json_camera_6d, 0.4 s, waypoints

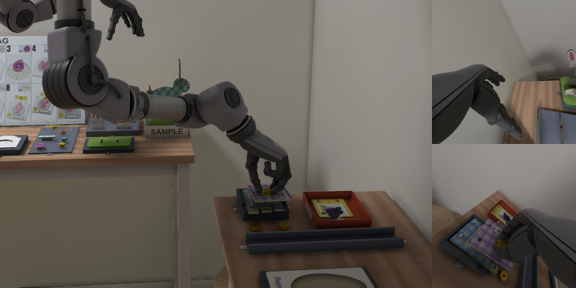R 110 92 1459, 0 95 30, 99 -5 15, 16, tips 15 31 124, 22 62 126, 5 61 125, -12 42 58, -27 39 53. L -287 -346 2127, 0 95 31, -73 21 -65, 96, tips 15 12 123, 26 -105 124, 5 -106 125, -16 -106 122, -40 -102 103. Base. Camera 609, 0 -95 -31
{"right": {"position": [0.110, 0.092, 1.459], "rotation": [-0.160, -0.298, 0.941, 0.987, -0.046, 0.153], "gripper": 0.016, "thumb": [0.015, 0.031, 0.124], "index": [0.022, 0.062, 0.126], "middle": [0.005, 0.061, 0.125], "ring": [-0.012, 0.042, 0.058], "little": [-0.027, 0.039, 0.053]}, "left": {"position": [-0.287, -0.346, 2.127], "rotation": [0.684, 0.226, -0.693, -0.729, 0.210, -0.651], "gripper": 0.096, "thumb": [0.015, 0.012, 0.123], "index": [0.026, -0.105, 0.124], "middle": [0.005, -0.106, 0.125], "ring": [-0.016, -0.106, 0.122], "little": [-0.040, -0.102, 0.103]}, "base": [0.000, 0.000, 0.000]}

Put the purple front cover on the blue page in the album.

{"right": {"position": [0.099, 0.090, 1.466], "rotation": [-0.163, -0.300, 0.940, 0.987, -0.045, 0.157], "gripper": 0.001, "thumb": [0.016, 0.037, 0.123], "index": [0.022, 0.059, 0.124], "middle": [0.005, 0.058, 0.125], "ring": [-0.012, 0.042, 0.057], "little": [-0.027, 0.038, 0.054]}, "left": {"position": [-0.287, -0.345, 2.127], "rotation": [0.684, 0.226, -0.693, -0.729, 0.210, -0.651], "gripper": 0.096, "thumb": [0.015, 0.012, 0.123], "index": [0.026, -0.105, 0.124], "middle": [0.005, -0.106, 0.125], "ring": [-0.016, -0.106, 0.122], "little": [-0.040, -0.102, 0.103]}, "base": [0.000, 0.000, 0.000]}
